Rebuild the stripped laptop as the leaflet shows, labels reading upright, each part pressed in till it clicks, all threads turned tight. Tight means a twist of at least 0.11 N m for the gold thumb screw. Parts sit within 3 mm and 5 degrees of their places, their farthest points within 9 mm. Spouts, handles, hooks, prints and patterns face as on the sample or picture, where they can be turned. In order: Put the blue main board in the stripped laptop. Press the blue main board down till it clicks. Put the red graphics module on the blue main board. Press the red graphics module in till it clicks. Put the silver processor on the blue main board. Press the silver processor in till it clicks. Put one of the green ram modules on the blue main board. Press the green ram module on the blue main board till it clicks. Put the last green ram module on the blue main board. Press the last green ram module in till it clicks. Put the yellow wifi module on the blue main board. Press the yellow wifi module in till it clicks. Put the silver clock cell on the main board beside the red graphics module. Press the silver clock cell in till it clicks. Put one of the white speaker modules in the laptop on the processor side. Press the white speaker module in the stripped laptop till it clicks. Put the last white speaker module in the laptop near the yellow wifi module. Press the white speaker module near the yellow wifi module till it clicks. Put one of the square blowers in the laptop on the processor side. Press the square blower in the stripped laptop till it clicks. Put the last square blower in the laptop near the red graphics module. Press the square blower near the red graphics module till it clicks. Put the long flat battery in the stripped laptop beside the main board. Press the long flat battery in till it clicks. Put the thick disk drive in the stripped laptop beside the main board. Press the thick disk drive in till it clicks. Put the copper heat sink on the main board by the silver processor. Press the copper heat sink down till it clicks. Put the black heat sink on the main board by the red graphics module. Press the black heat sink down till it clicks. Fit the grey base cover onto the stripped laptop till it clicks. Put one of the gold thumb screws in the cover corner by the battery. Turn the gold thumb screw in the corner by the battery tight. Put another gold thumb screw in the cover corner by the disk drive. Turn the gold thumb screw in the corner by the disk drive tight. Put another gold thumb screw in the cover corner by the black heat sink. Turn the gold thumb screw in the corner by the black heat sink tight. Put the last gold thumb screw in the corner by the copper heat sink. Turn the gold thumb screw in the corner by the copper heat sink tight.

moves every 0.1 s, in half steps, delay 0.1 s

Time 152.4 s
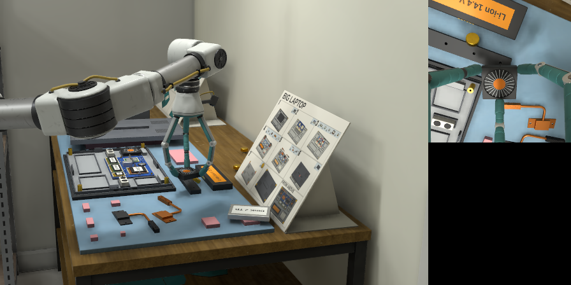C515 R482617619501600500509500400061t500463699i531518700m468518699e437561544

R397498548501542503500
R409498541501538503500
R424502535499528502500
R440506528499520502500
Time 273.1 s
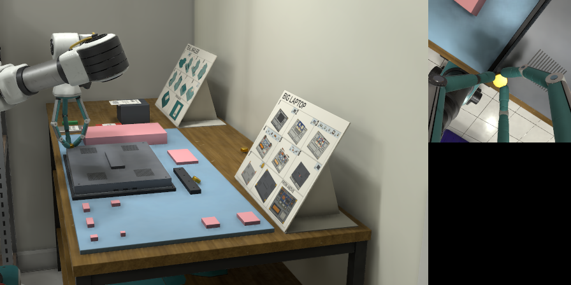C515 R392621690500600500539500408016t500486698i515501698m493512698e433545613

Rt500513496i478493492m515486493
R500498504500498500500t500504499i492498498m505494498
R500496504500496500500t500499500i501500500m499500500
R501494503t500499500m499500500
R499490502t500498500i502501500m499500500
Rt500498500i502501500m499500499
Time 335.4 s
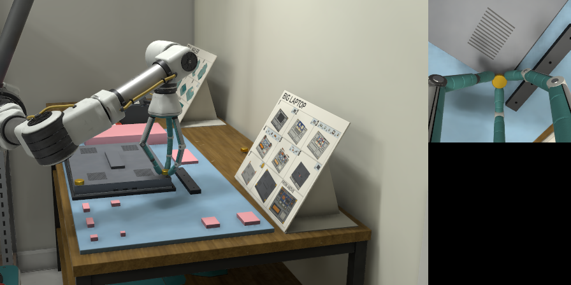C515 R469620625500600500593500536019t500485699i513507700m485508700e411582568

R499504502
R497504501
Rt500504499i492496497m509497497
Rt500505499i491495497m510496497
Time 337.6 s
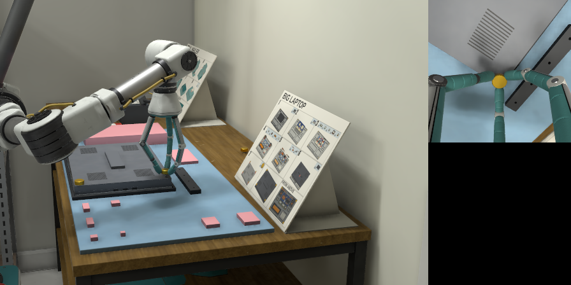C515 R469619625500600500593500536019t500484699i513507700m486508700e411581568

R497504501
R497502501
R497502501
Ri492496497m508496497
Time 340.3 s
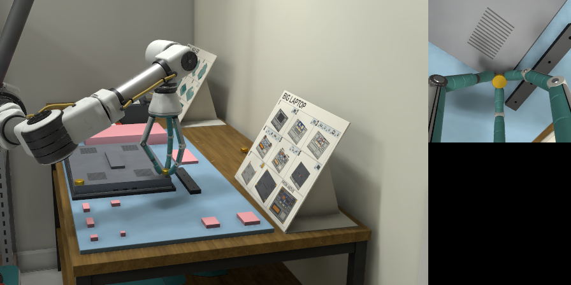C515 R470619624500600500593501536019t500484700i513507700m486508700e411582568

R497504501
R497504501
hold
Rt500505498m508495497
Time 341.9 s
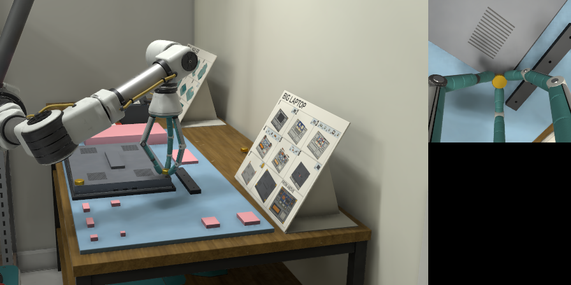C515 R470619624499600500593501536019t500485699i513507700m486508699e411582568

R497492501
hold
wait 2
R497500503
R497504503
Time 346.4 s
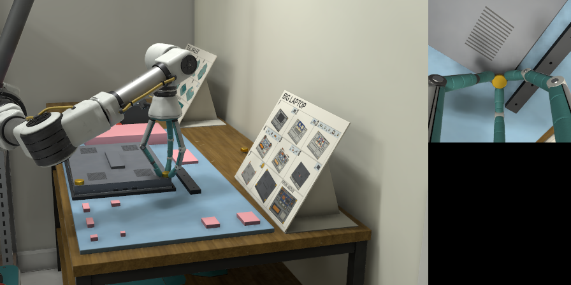C515 R470621625500600500597500526019t500485699i513507700m486509699e411582567

R496498499498620499500i490496497m509493497
R496498500498634499500t500505498i488496496
R497498501500638500500t500506498i486496495m509491496e497500497
R496498500500638500500
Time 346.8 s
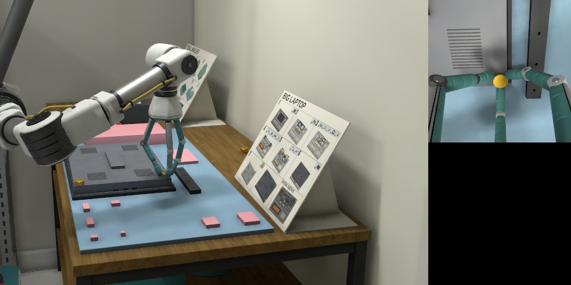C515 R470621624500600500593500464018t500485699i515507700m487509699e411582567

R496498500500638500500m509491496
R496498500500638500500
R496496500500640500500
R496496500500640500500e497498497
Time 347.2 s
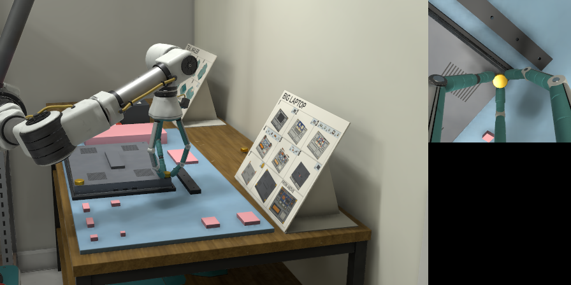C515 R470621624500600501523501403018t500485699i514507700m487508699e410582567

R496498500500640500500
R496496500500638500500t500507498i485497496m508492497
R496498500500638500500
R496498500499638502500e497498497
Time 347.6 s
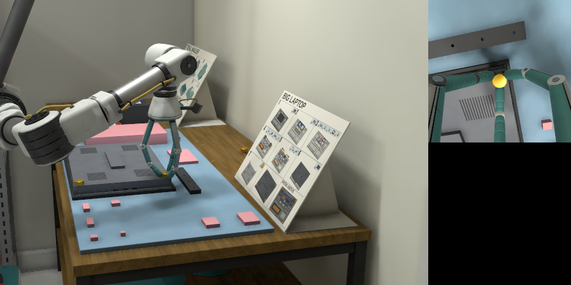C515 R470621624500600501449501414018t500484699i514506699m487508699e410582567

R495496502499640502500
R495496502500640500500
R497498503500638500500
R497498503500638500500
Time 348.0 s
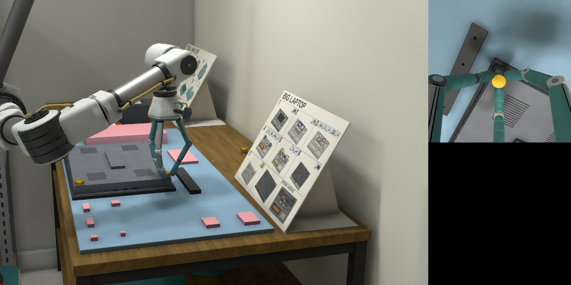C515 R470621624500600501401500484018t500484699i513507699m486507699e410581567

R497496503500638500500t500507498i489498497m508494497e502498501
R497496503500638500500t500506498i491498497m507495497
R497496501500638500500i491498498
R497498501500640500500
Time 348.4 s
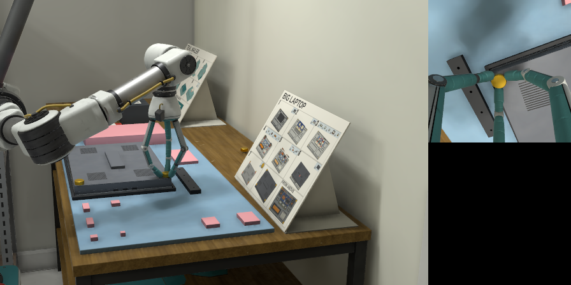C515 R470621624501600500423500564018t500484699i512507699m486507699e409581567

R497498501500640500500t500505499e499496497
R497498501500640500500
R497496501500636500500
R497498501500620500500
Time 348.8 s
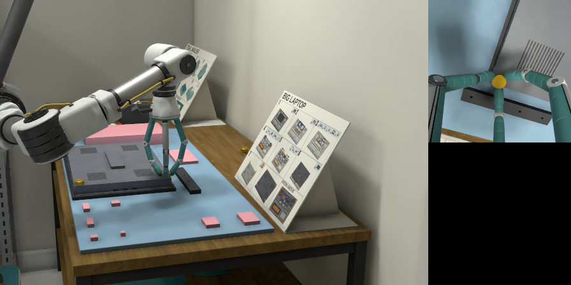C515 R470621624501600500510500599019t500485699i512508700m485508699e409581567

R497498501500598500500
R497498501500562500500
hold
hold
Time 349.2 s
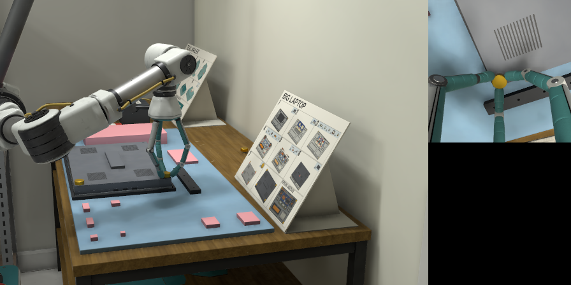C515 R470621624500600500559500581019t500485699i513508700m485508699e410581567

Ri492496497m508495497
hold
Rt500503499i494497498m506496498
R498496499500498500500t500501500i498499500m502499500
R498496499500494500500t500499500i501500500m499500500
R497494501500480500500i501501500m499500500
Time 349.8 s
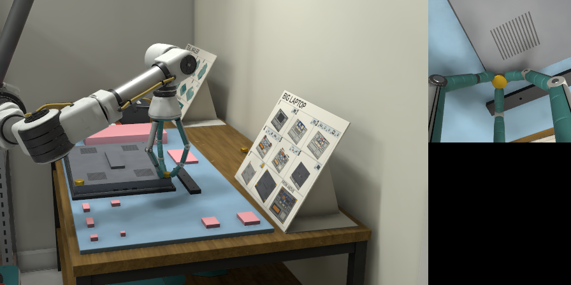C515 R470621624500600500562500579019t500485699i513508700m485508700e410581567

R497494501500460500500t500498500i501501500m498501500
R497494501500426500500t500497500i502501500m498501500e502498501
R497496501500396500500m498501500
R497496503500376500500t500498500i503502500
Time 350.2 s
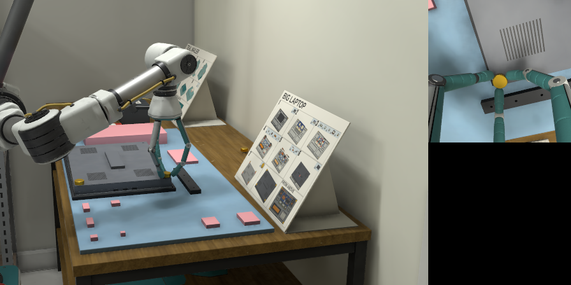C515 R469621624500600500542500591024t500482699i515509700m483509700e410581567

R497498503500368500500i502501499
R497498501501366498500t500499500e499500497
R497496501501368498500
R497496501501368498500m501501500
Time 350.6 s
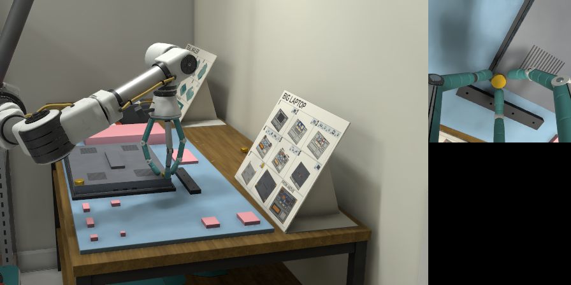C515 R469621624500600500464500593028t500480699i517511699m482510700e410581567

R497496501498368499500
R497498501498366499500
R497496501500366500500e499500497
R497498501500366500500
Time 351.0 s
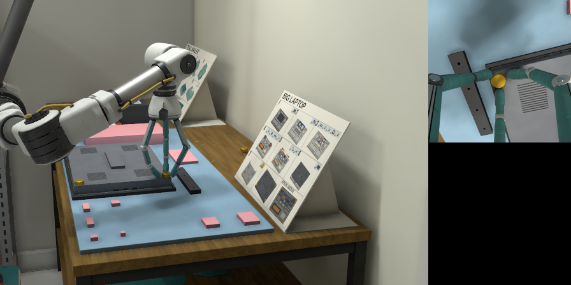C515 R470621624500600500407500536028t500480699i518511699m482511700e410581567

R497496501500368500500
R497496501500368500500
R497496501500366500500
R499498502500366500500e502500501
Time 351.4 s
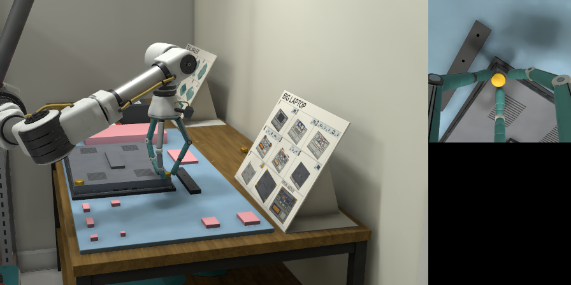C515 R469621624500600500410500455028t500480699i518511699m482511700e410581567

R499498502500366500500
R497496503500368500500
R497498503500368500500
R497498501500368500500
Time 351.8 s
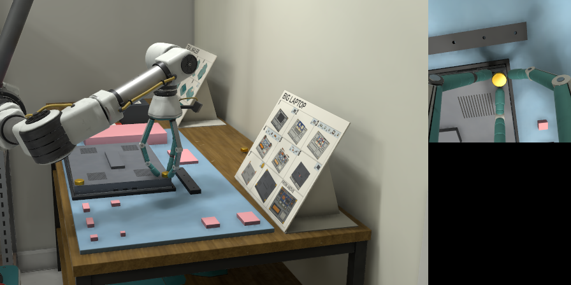C515 R469621624499600500473500404028t500480699i518511699m482511700e410581567

R497496501502366501500e497500497
R497496501502366501500
R497496501500366500500
R497498501500368500500
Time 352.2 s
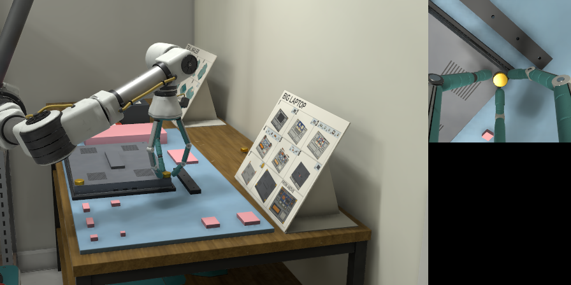C515 R469620624499600500562501421028t500480699i518511699m482511700e410582567

R497498501500368500500
R497498501500368500500e497502497
R497500501500370500500t500502500i498498500m503498499
R497500503500382500500t500504500i496497500m505497499
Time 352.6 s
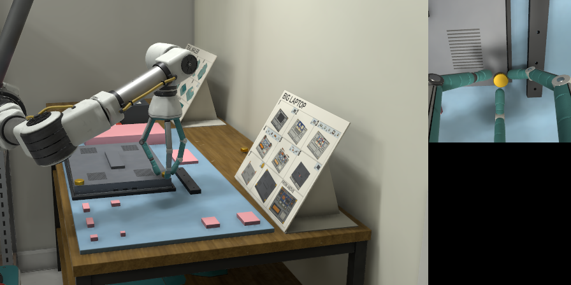C515 R469621624499600500598501482028t500480699i518511699m482511700e411582567

R497500501500402500500m504497500
R497498501500438500500t500504500i496498500m499500500
Rt500504500i501500500
Rt500504500i501499500
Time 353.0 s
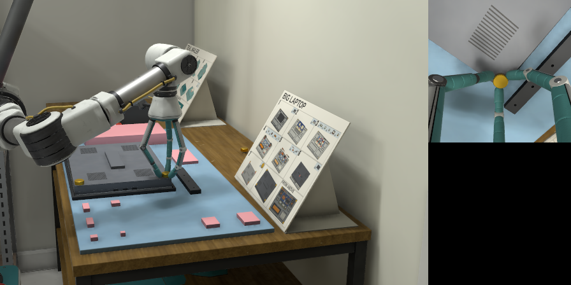C515 R470621624500600500590500543021t500484699i515510700m485508700e411582567

Rt500501500i497497499m503499500
Rt500503499i493495498m506497499
Ri494496498
Rt500504498i494496498m506497498
R497498501500506500500t500505498i492495498m507496498
R499498502500530500500
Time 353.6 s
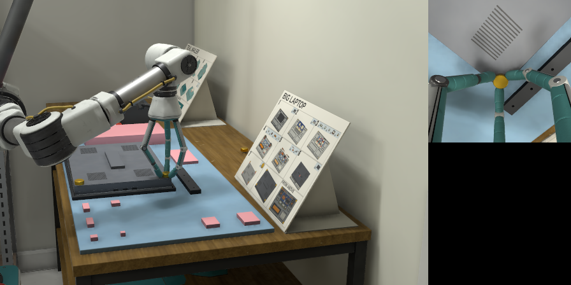C515 R469621624500600499589501546019t500486699i514509700m485508699e411582567

R499496502500562500500
R499496502500596500500e497498497
R497498501500622500500
R497498501500636500500
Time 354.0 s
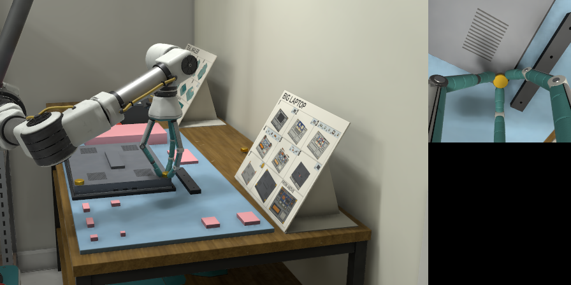C515 R470621624499600500599501515019t500486699i515507700m486508699e411582567

R497498501498640499500i490498497m505494498
R497498501498642499500
R497496501498642499500i489498497m504493498e495498496
R497496501500642500500t500507498i489497496m506494497
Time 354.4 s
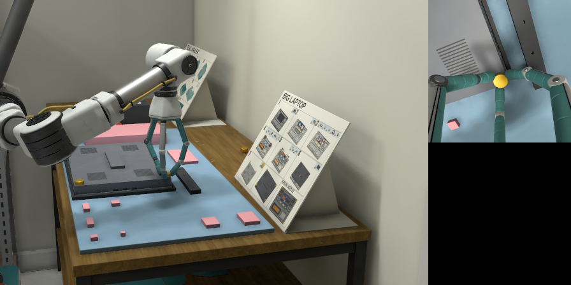C515 R470621624499600500576500435018t500486699i515507700m486508699e411582567

R498496499500642500500t500508498i488496496m507493497
R497498501500642500500i487496496m508494497
R496498500500642500500i488496496
R496496500500642500500e497498497
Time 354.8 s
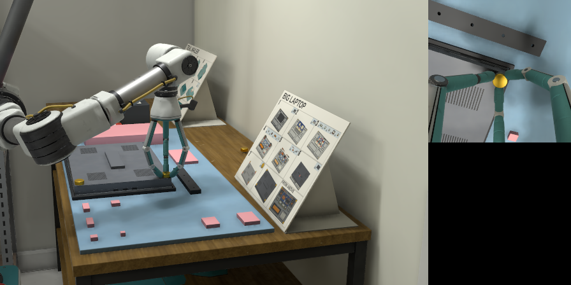C515 R470621625499600500498500400018t500485699i514507700m486507699e410582567

R496496500500642500500
R496496500498642499500
R496496500498642499500
R496496500500642500500e497498497
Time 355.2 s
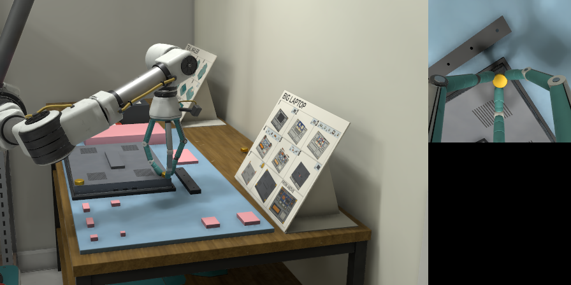C515 R470621625500600501421500439018t500485699i514507699m486507699e410582567

R496496500500642500500
R496496500500642500500
R496496500500642500500
R495496502500642500500
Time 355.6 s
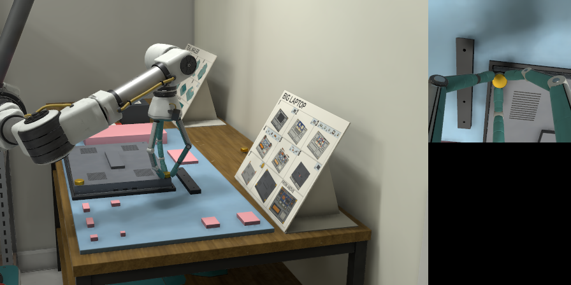C515 R470621624501600500403500523018t500485699i514507699m486506699e410581567

R495496502500642500500i490496497m508494497e502496501
R495496502500642500500
R495496502500640500500
R497498503500640500500
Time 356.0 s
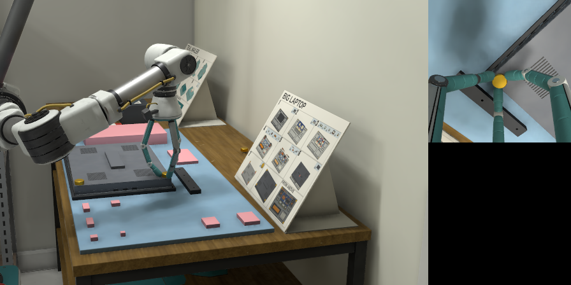C515 R470621624501600500456501590018t500485699i513507699m485506699e410581567

R497496501500638500500e504498501
R497496501500624500500i491494496m510494496
R497496501500600500500t500507498i493495498m508495497
R497496501500562500500t500506498i494496497m506495497
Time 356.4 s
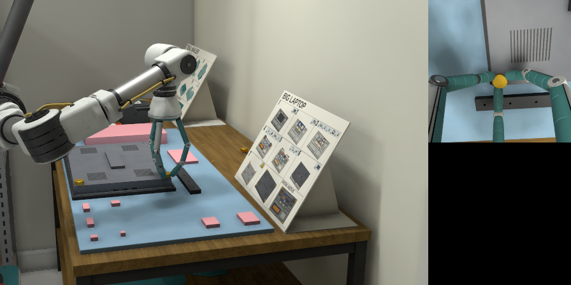C515 R470621624500600499538501592018t500486699i513508700m485506699e410581567

hold
hold
hold
hold
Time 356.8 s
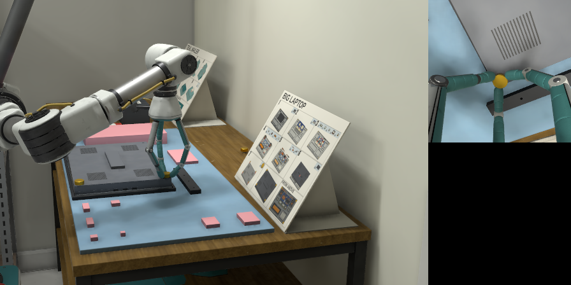C515 R470621624500600499562501579018t500486699i514508699m485507699e410581567

R497496503500498500500t500503499i496498499m503497499
R497496503500494500500t500501500i500500501m500500501
R497494503500480500500t500499500i501500500m499500500
R497494501500462500500t500498500i502501500m499501500
R497494501500426500500i502501499m499501499e497498497
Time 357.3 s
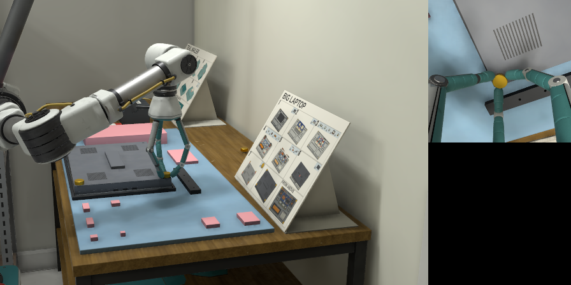C515 R470621624500600499556501583021t500484700i515508700m484507700e410581567

R497494501500396500500t500497500i503502500m498502500
R497496501500376500500t500497500i502501500m498501500
R497498501500368500500t500497500m499501500
R497498501500366500500m500501500
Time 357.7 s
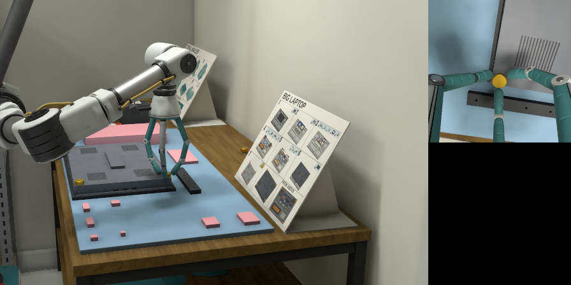C515 R470621624500600500495501600027t500481699i518510699m482509699e410580567

R497496501500366500500e499502497
R497496501500368500500i500501500
R497496501500368500500m500501500
R497498501500368500500
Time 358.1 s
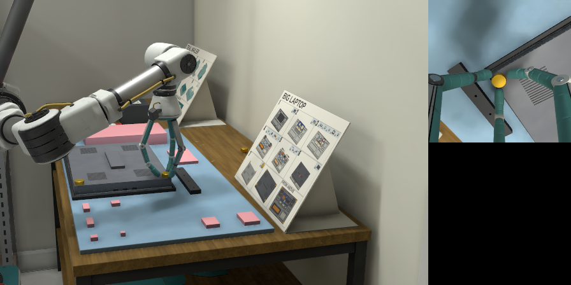C515 R470620624500600500422500563028t500480699i518510699m482510699e410581567

R497498501500366500500e499500497
R497496501500366500500
R497496501500366500500
R497496501500368500500
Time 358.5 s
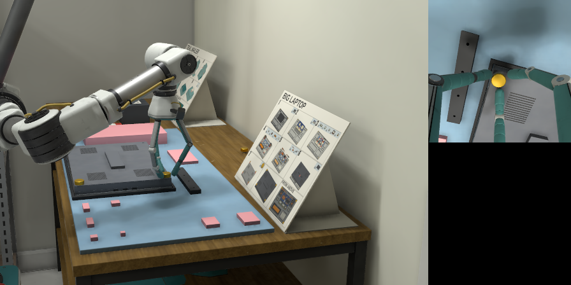C515 R469620624500600500401500485028t500480699i518510699m482510699e410581567

R499498502500368500500
R499496504501368498500
R497498503500366500500e497500497
R497498501500366500500
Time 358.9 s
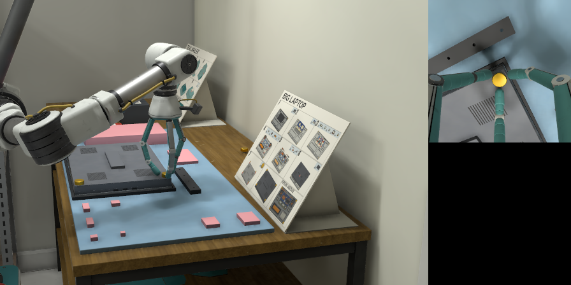C515 R470621624500600500445500417028t500480699i518510699m482510699e410582567

R497496501500366500500
R497496501500368500500
R497498501500368500500
R497496501500368500500e502500501
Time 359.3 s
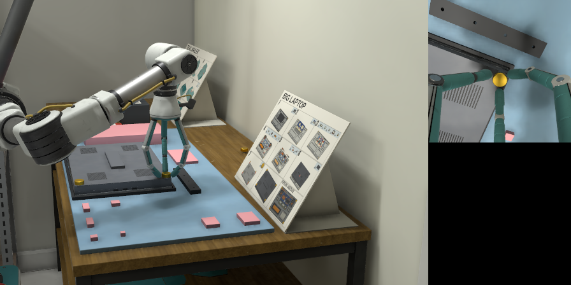C515 R470621624500600500524500403028t500480699i518510699m482510699e410582567

R497496501500366500500
R497496501500366500500
R497498501500366500500
R497500501500368500500
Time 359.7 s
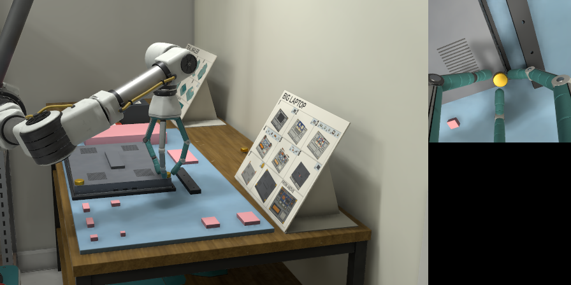C515 R470620624500600500588500453028t500480699i518510699m482510699e410582567

R497500501500370500500t500503500i498499500m502499500e502500501
R497500503500384500500t500505500i496497500m504498500
R497498503500404500500
R497498501500438500500t500505500i496497500m504498500
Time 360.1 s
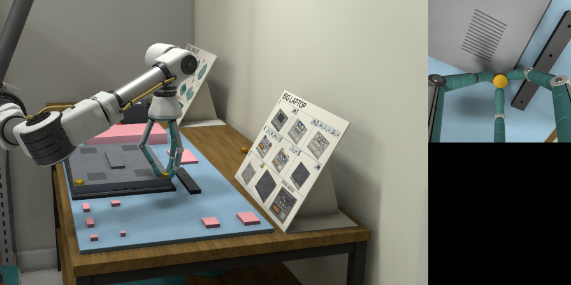C515 R470621624500600500596500528022t500484699i515509699m485509699e410582567

Rt500505500i500499500m501500500
Rt500501499i498498499m503499499
Rt500505498i492495497m508496497
Rt500507497i489493496m511495496
hold
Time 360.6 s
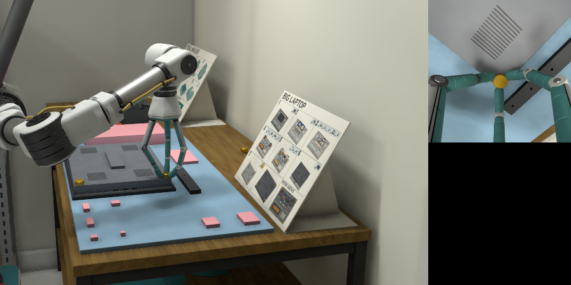C515 R470621624500600500589500546019t500486699i514508699m485507699e411583567

Rt500504499i493496498m507498498
R497496501500506500500
R497496501500530500500m508497498
R497498501500562500500t500505498i492496497
R497498501500596500500e500496500
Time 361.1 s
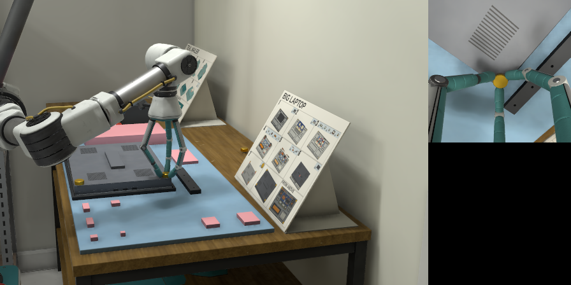C515 R470621624500600500593500536019t500486699i514508700m486508699e411583567

R497498501500622500500
R497496501500636500500
R499496502500640500500i490498497m505495498
R499496502500642500500
